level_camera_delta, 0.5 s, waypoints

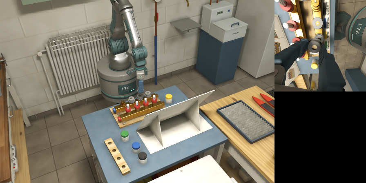R -25 959 1241, -1 100 1, -5 -1 100, 35. Base. Camera 1973, -3 63 78, 100 5 0

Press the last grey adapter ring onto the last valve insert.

R389518463499511500490 B500500500
